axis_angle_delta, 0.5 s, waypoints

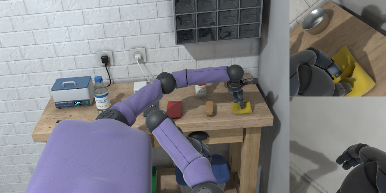R 410 58 128, 0 0 -100, 100 0 0, 83, tips 17 -11 104, 26 92 107, 7 92 107. L 664 521 33, 11 -24 -96, 0 -97 24, 1, tips 26 -33 105, 26 -49 107, 7 -49 107. Camera 356 -773 864, -8 86 -50, 99 3 -11

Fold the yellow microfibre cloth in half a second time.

right position: 0.0 0.0 0.0
left position: 0.1 4.9 -0.5; rotation: -1.00 0.05 -0.05 6.8; gripper: 0.0; thumb: 0.0 -0.3 -0.1; index: 0.0 0.1 0.0; middle: 0.0 0.1 0.0
